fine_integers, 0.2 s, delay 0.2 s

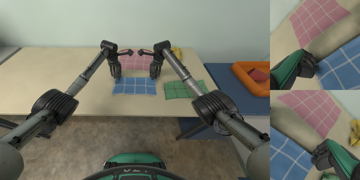R 603 -115 807, -42 0 -91, 91 -1 -42, 1, tips 16 39 122, 21 54 125, 4 55 125, -13 57 122, -29 59 110. L 602 110 808, -43 1 -90, -90 0 43, 0, tips 20 -46 122, 21 -63 125, 4 -53 124, -12 -58 122, -28 -61 110. Base. Head 0 45. Camera 136 0 1283, 61 0 -79, 0 -100 0
60312,-11450,80715,-19845,-19724,4414,68,1580,3915,12221,2121,5427,12508,377,5538,12462,-1296,5710,12166,-2855,5911,11000,60192,11031,80808,19742,-19843,-4500,0,1981,-4571,12171,2079,-6261,12460,434,-5258,12375,-1245,-5769,12170,-2806,-6097,10967,0,0,0,13,7862

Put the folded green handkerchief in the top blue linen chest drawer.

60736,-11485,80985,-19843,-19729,4405,2523,1539,2635,12468,2059,6695,12566,378,6707,12505,-1296,6710,12166,-2715,6896,10961,60602,11091,81075,19750,-19845,-4483,2589,1490,-2635,12447,2142,-6570,12541,383,-6698,12507,-1245,-6669,12170,-2804,-6837,10964,2,16,-3,18,7861
